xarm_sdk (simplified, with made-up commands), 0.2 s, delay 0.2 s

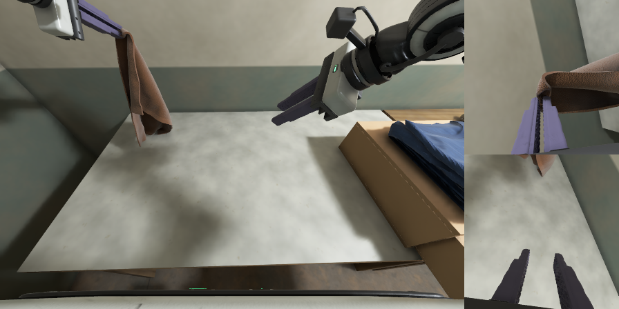R 492 -126 1104, 47 43 -77, 87 -39 31, 39. L 691 322 1237, 85 -12 -52, -52 6 -85, 6. Base. Head 0 49. Camera 148 0 1332, 66 0 -75, 0 -100 0
right.set_servo_cartesian([491.5, -126.0, 1103.5, 158.2, -33.9, 78.1])
right.set_gripper_position(259)
left.set_servo_cartesian([691.1, 322.5, 1236.7, -121.3, -0.6, -97.8])
left.set_gripper_position(41)
base.move(0.0, 0.0, 0.0)
head.move(0.0, 48.7)

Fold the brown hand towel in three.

right.set_servo_cartesian([508.9, -125.1, 1121.5, 157.5, -46.0, 77.1])
right.set_gripper_position(231)
left.set_servo_cartesian([687.2, 272.1, 1290.1, -120.9, -0.8, -100.8])
left.set_gripper_position(48)
base.move(-0.2, 0.0, 0.0)
